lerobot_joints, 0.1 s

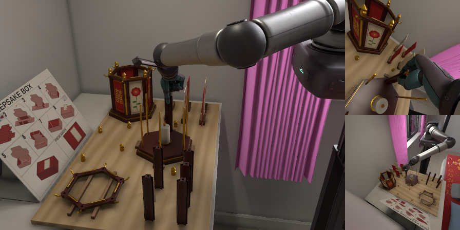R joints -40 97 -71 90 63 46 61, 541 -151 180, 1 -2 -100, -6 -100 2, 3, tips 15 34 124, 16 59 125, 7 45 63, -10 42 57, -21 38 54. Torso joints 968. Base. Camera 382 906 696, 12 -87 -48, -99 -13 0
{"j1.pos": -40.2, "j2.pos": 96.8, "j3.pos": -70.6, "j4.pos": 89.7, "j5.pos": 62.8, "j6.pos": 45.8, "j7.pos": 60.9, "grip.pos": 3, "thumb_x.pos": 15.0, "thumb_y.pos": 34.3, "thumb_z.pos": 123.6, "index_x.pos": 15.7, "index_y.pos": 59.2, "index_z.pos": 125.0, "middle_x.pos": 6.8, "middle_y.pos": 44.7, "middle_z.pos": 62.7, "ring_x.pos": -9.5, "ring_y.pos": 41.7, "ring_z.pos": 56.6, "little_x.pos": -21.0, "little_y.pos": 38.2, "little_z.pos": 53.9, "t1.pos": 968.3, "forward.pos": 0.0, "left.pos": 0.0, "turn_left.pos": 0.0}

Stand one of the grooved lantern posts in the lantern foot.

{"j1.pos": -40.1, "j2.pos": 96.9, "j3.pos": -70.5, "j4.pos": 89.6, "j5.pos": 62.9, "j6.pos": 45.6, "j7.pos": 60.9, "grip.pos": 6, "thumb_x.pos": 14.9, "thumb_y.pos": 31.2, "thumb_z.pos": 123.7, "index_x.pos": 15.7, "index_y.pos": 62.2, "index_z.pos": 125.1, "middle_x.pos": 6.8, "middle_y.pos": 44.6, "middle_z.pos": 62.7, "ring_x.pos": -9.8, "ring_y.pos": 41.1, "ring_z.pos": 56.8, "little_x.pos": -20.1, "little_y.pos": 38.7, "little_z.pos": 53.8, "t1.pos": 968.2, "forward.pos": -0.2, "left.pos": -0.2, "turn_left.pos": 0.0}
